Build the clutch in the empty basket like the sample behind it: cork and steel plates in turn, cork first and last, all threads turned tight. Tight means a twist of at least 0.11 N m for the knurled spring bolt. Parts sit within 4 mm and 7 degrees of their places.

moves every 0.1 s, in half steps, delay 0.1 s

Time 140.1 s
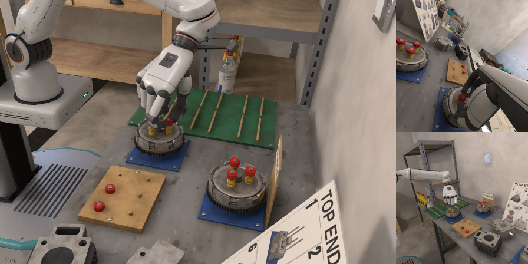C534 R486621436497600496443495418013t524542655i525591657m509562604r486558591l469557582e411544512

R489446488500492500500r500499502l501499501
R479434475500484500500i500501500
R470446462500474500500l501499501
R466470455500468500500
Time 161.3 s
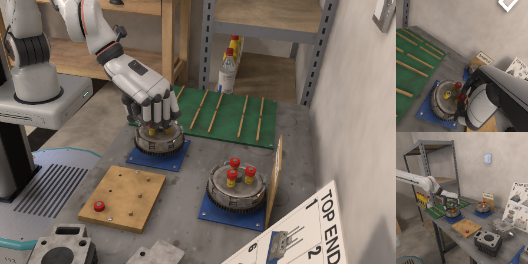C534 R477621432505600498593495464007t524545654i525586657m508561605r486557594l470556584e378529516

R498498501500504500500t500504499i500497499m500501500r500500499
R496500502500514500500t501511496i501491495m500500496r500500496l500500497
R497500504500524500500t502518493i503485491m500500495l501501496
R497498504500530500500t502518492i503484491m500500495r500500496
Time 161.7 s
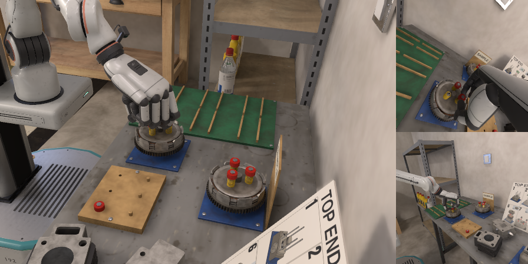C534 R477621432505600498591495458005t524547654i525585657m509561603r486557591l470556583e377529516

R499498503500532500500t503518492i503483491m500500495r500500496l501501496
R499496503500532500500m500500496r500500496
R499496503498532501500m500500496r499501496l500501497
R499496503498532501500m500500496r499501496l500501497
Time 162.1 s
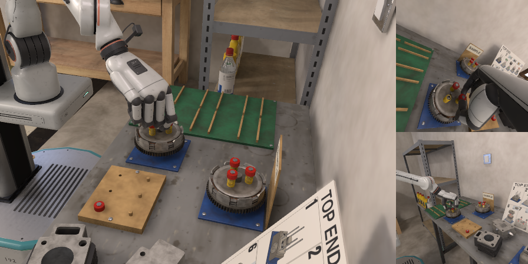C534 R477622433505600498578495438003t521548654i525584656m509561597r486557586l470557578e376528520

R497496504498532501500m500500496r500501496l500501497
R497498504500532500500t506517492m500500496r500501496l500501497
R497498504500532500500m500501497l500501497
R497498504498534501500t507517492m500502498r499502498
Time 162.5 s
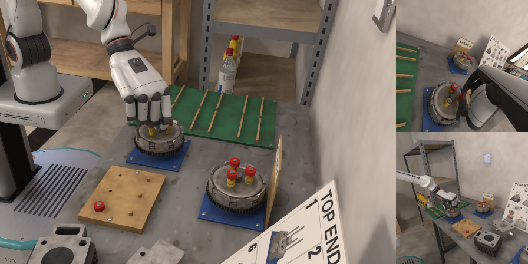C534 R477621432504600497561495421003t520549654i525584656m509562591r486558582l469559574e376527522

R497498504499534503500
R497498504501532502500
R497498504500530500500m500501499r500502499
R497498504498520501500
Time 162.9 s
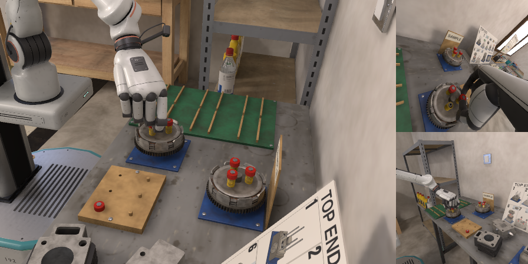C534 R477621432503600495541494409004t520549654i525584656m509563590r486560580l469559573e378527523

R497498504499508503500
R497498504t509517493
hold
R498498501500500500500
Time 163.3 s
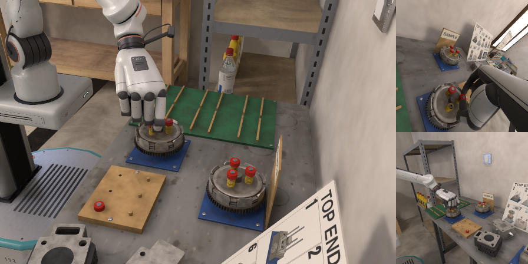C534 R477621432503600494536494407004t519549654i525584656m509564589r486561580l469559572e379528523

hold
hold
Rt510517492
R498498501500500500500
hold
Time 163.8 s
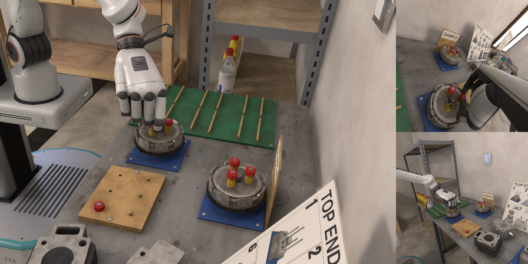C534 R477621432503600494536494407004t519549654i525584656m509564589r486561580l469559572e378528523

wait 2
Ri503484492
Rt505508497i501492497
Rt500499500i500499500
Ri500501500
Rt500499500i500502500
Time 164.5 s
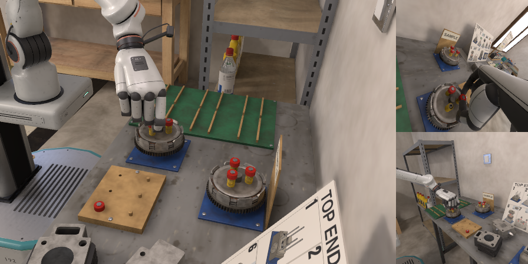C534 R477621432503600494537494407006t519547654i525585657m509564589r486561580l469559572e378528523

Rt501498500i500502500
Rt501497500i500503500r501500500l499500500
Rt500496499i499503499
Rt500498500i499503499m500499502r500499501l500499501
Rt502499501m500499507r499499502l502498504
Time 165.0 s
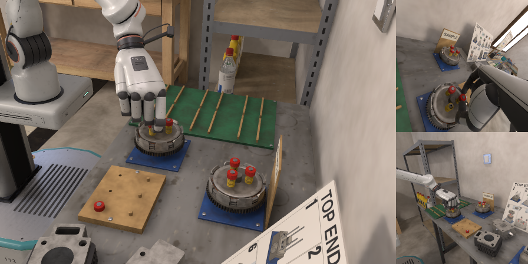C534 R477621432503600494536494407011t520544654i525589656m509564589r487561580l468559572e378528523

Rt504500501i500501500m500497511r499497509l502496506
Rm500498511r499499507l501498507
Rm500500508r500499504
Rt501500500m500500503r500500503l501500502
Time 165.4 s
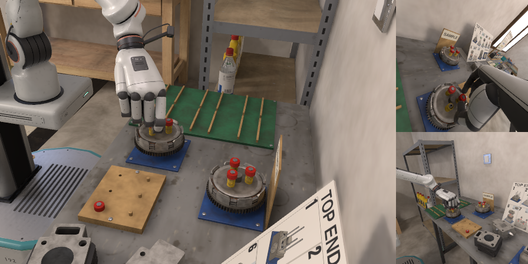C534 R477621432503600494536494407012t523543654i525591656m509561600r486558587l469555579e378528523

Rm500501503r500500503l501500502
Rt501499500i500501500r500500503l501500502
R497488499t500496500i499503500r500500503l500500503
R495472496501498502500m500500501
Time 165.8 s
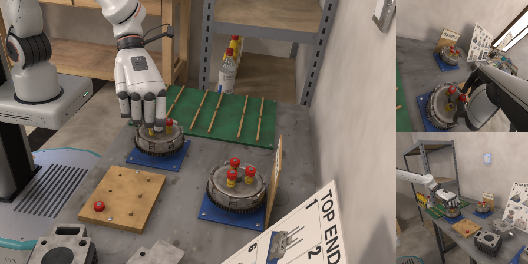C534 R477621432503600494536494407013t524543654i525591656m509562605r486558590l470556582e378528523

R491466484501490502500r500499502
R484470470500480500500l501500501
R479482457500472500500r500499501
R477490449500466500500
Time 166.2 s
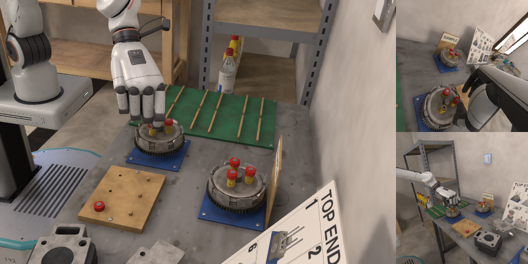C534 R476617430502600495541495409018t524539654i524594656m509562606r486558593l469555584e377527522

R476500447500466500500
R476506447499468498500
R475510450499468498500
R475510450499466498500
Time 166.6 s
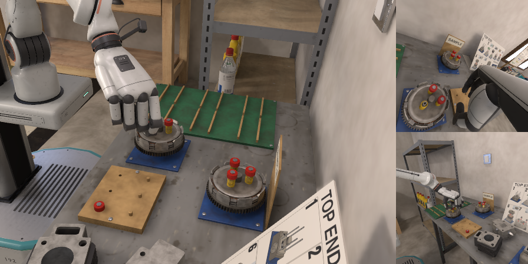C534 R471616418502600496565496424018t524539654i524594656m509562606r486557594l470555585e377528517

R475512450499466498500
R475514445499464498500
R474514444500464500500
R475514445500464500500
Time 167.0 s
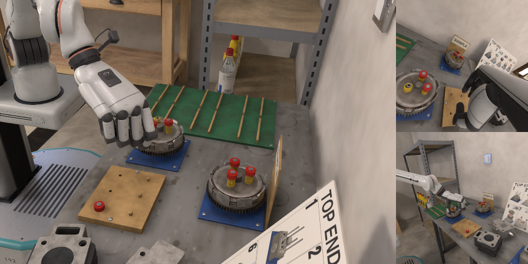C534 R466618407504600497582495443018t524539654i524594656m509562606r486557594l470555585e379531507

R475514445500462500500
R475514445499462498500
R475516445499462498500
R475522445500464500500
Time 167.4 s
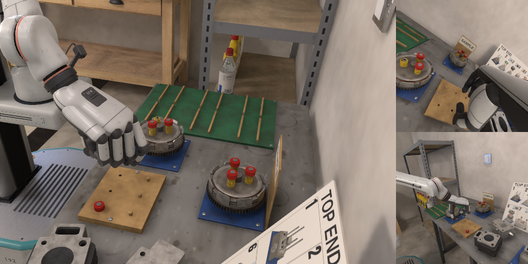C534 R461621395504600498595495469018t524539654i524594656m509562606r486557594l470555585e381539492

R476530447500464500500
R480540454500468500500
R483544464500476500500
R489536479500486500500
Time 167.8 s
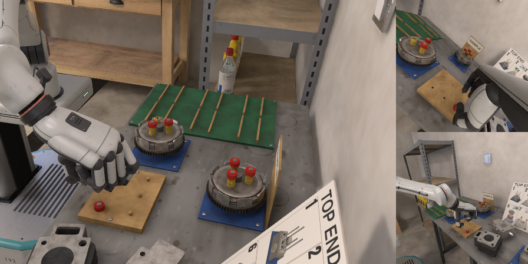C534 R457628383505600499600495495018t524539654i524594656m509562606r486557594l470555585e383552476

R493526492500494500500
R497514499
R498506501
hold
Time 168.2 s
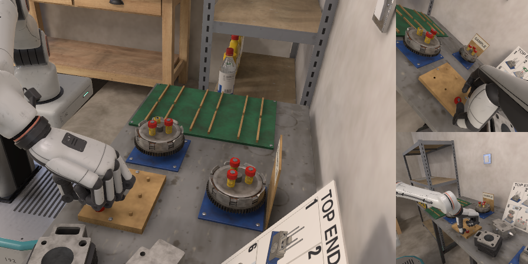C534 R455635380505600500600495502018t524539654i524594656m509562606r486557594l470555585e384558470

R501498502
hold
hold
hold
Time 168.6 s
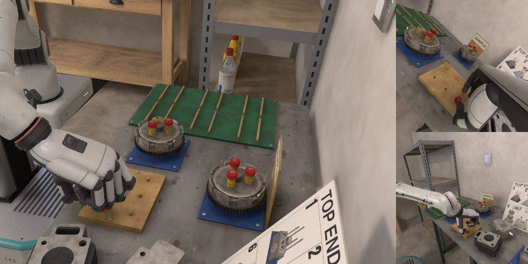C534 R455635380505600500600495502018t524539654i524594656m509562606r486557594l470555585e384558470

R497510504500498500500
R497520504500496500500
R498524501
R500518500
R499512503
